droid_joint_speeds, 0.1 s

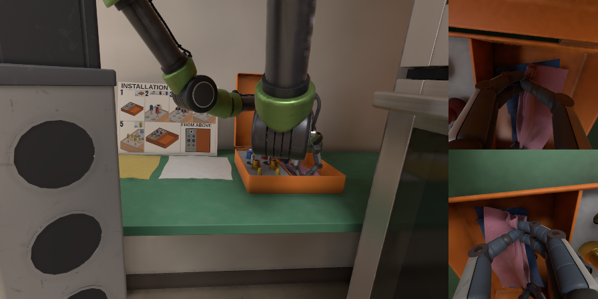R joints -26 20 77 -37 -81 -112, 595 -43 34, 0 0 -100, -75 66 0, 0, tips 0 -11 141, 12 -1 144, -12 -1 144. L joints -10 32 60 18 -55 141, 713 90 36, 7 8 -99, 75 -66 0, 0, tips 0 5 140, 12 -7 145, -12 -4 145. Torso joints 668. Base. Camera -182 -383 343, 72 64 -27, 68 -73 5

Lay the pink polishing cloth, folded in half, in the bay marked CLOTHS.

[0.00, 0.00, 0.00, 0.00, 0.00, 0.00, 1.00, 0.000, -0.099, 0.056, 0.000, 0.125, 0.050, 0.000, 0.125, 0.051, 0.00, 0.00, 0.00, 0.00, 0.00, 0.00, 1.00, 0.000, 0.110, 0.061, 0.000, -0.110, 0.050, 0.000, -0.114, 0.050, 0.000, 0.000, 0.000, 0.00]
